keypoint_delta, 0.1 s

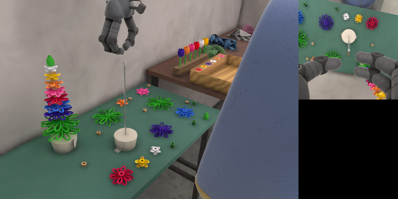R -82 286 836, 1 100 0, -52 0 -85, 23, tips 0 -24 159, 15 22 160, -15 22 160. Camera 674, 1 49 87, 100 -3 0

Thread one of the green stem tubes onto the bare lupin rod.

R503501500498499495502499503t500501499i500500500m500500500
